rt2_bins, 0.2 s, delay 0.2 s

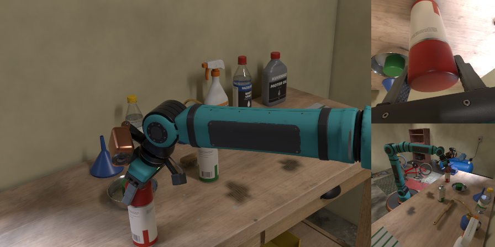R 657 305 149, 42 22 -88, -46 89 0, 65. Camera -91 660 707, 75 -51 -43, -59 -81 -6

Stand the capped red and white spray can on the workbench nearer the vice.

0 128 128 128 128 128 128 52
